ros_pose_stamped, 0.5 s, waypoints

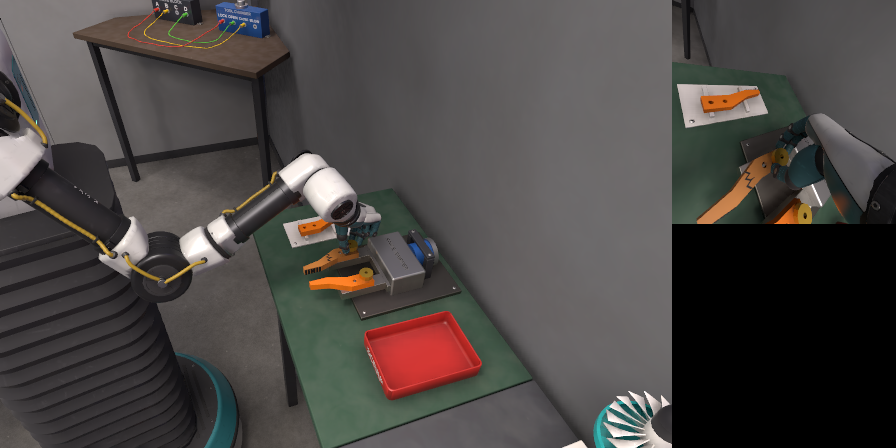R 559 -269 79, 0 -2 -100, 86 50 -1, 20, tips 17 29 125, 24 64 125, 6 64 125, -10 42 56, -22 42 51. Base. Camera 180 -894 751, 37 67 -65, 88 -47 1
pose: {position: {x: 0.5588, y: -0.2689, z: 0.0789}, orientation: {x: 0.499, y: 0.867, z: -0.008, w: 0.002}}
gripper: {position: 0.0201}
thumb: {thumb_x: 0.0165, thumb_y: 0.0290, thumb_z: 0.1245}
index: {index_x: 0.0238, index_y: 0.0642, index_z: 0.1251}
middle: {middle_x: 0.0064, middle_y: 0.0640, middle_z: 0.1249}
ring: {ring_x: -0.0097, ring_y: 0.0421, ring_z: 0.0565}
little: {little_x: -0.0218, little_y: 0.0417, little_z: 0.0511}
base: {forward: 0.0000, left: 0.0000, turn_left: 0.000}

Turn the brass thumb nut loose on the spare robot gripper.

pose: {position: {x: 0.5593, y: -0.2680, z: 0.0791}, orientation: {x: 0.040, y: 0.999, z: -0.001, w: -0.003}}
gripper: {position: 0.0051}
thumb: {thumb_x: 0.0154, thumb_y: 0.0470, thumb_z: 0.1195}
index: {index_x: 0.0225, index_y: 0.0563, index_z: 0.1231}
middle: {middle_x: 0.0063, middle_y: 0.0573, middle_z: 0.1226}
ring: {ring_x: -0.0102, ring_y: 0.0426, ring_z: 0.0560}
little: {little_x: -0.0212, little_y: 0.0410, little_z: 0.0517}
base: {forward: 0.0000, left: 0.0002, turn_left: 0.000}
